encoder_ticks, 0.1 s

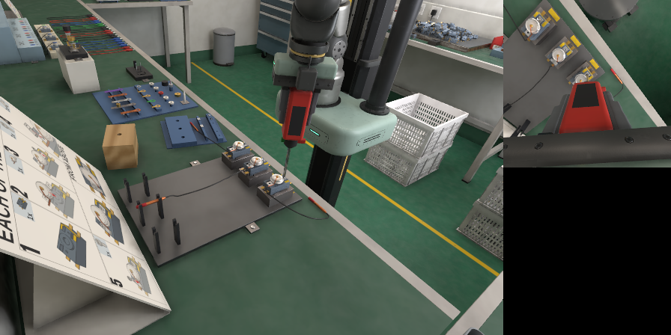R joints 4 10 43 123 -9 50 -10, 350 227 210, 1 -1 -100, -82 57 -1, 42. Torso joints 464. Base. Camera 772 632 503, -50 -63 -60, -82 57 8
2089,2157,2542,3449,1944,2620,1934,42,464,0,0,2048

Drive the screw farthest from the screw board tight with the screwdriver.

2101,2154,2554,3447,1945,2624,1842,20,465,0,0,2048
